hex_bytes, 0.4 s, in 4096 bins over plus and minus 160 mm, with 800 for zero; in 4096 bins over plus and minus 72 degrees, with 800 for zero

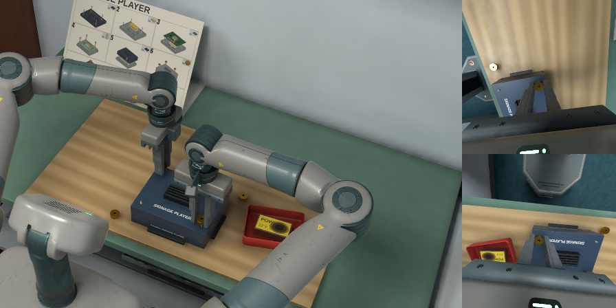R 15 1314 1038, 0 100 0, -90 0 44, 24. L -91 1313 1208, 0 100 0, 42 0 91, 23. Base. Camera 2214, 5 72 69, 100 -7 0

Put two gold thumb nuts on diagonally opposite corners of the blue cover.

80080483B8038039FEE668007FE83C7FE80B9F0E66800800800
